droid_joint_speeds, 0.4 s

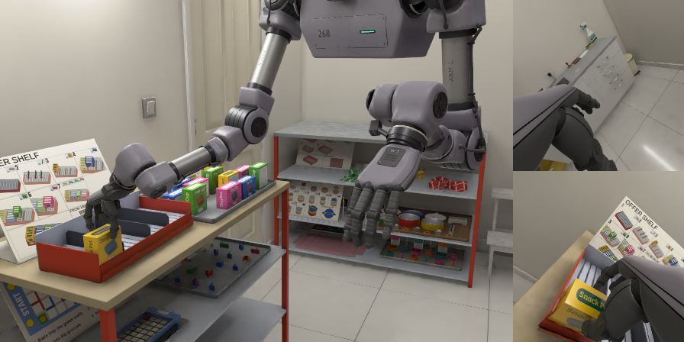R joints 19 3 58 -40 -70 86, 524 -406 118, 0 -7 -100, 26 -96 7, 33, tips 16 14 125, 23 78 126, 5 45 63, -12 43 56, -28 40 51. L joints -13 3 133 2 -82 2, 380 280 268, 0 0 -100, -100 0 0, 96, tips 15 12 123, 26 -105 124, 5 -106 125, -16 -106 122, -40 -102 103. Torso joints 737. Base. Camera 1042 688 558, -67 -70 -25, -72 70 -1

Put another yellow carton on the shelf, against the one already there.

[-0.02, 0.00, 0.13, 0.02, -0.08, -0.07, 0.67, 0.000, 0.004, 0.000, 0.000, 0.000, 0.000, 0.000, -0.003, 0.025, 0.000, -0.006, 0.022, 0.000, -0.004, 0.017, 0.00, 0.00, 0.00, 0.00, 0.00, 0.00, 0.00, 0.000, 0.000, 0.000, 0.000, 0.000, 0.000, 0.000, 0.000, 0.000, 0.000, 0.000, 0.000, 0.000, 0.000, 0.000, 0.000, 0.000, 0.000, 0.000]
